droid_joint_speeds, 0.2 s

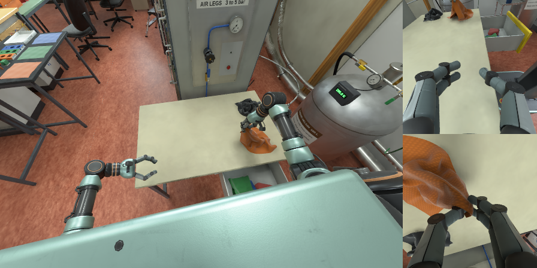R joints 13 29 91 43 -98 -87, 496 -345 904, 8 24 -97, -2 97 24, 0, tips 0 -8 146, 12 4 148, -12 2 146. L joints -5 23 87 86 -85 -15, 392 172 872, 4 -88 -47, -99 2 -14, 34, tips 0 26 145, 12 -25 146, -12 -25 146. Torso joints 801. Base. Head -12 58. Camera 121 -15 1548, 52 -11 -85, -21 -98 0

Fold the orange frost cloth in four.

[-0.18, -0.02, 0.44, 0.12, 0.06, 0.91, 1.00, 0.000, 0.000, 0.000, 0.000, 0.000, 0.000, 0.000, 0.000, 0.000, 0.00, 0.00, 0.00, 0.00, 0.00, 0.00, 0.73, 0.000, 0.000, 0.000, 0.000, 0.000, 0.000, 0.000, 0.000, 0.000, 0.000, 0.000, 0.000, 0.00, 0.00, 0.00]
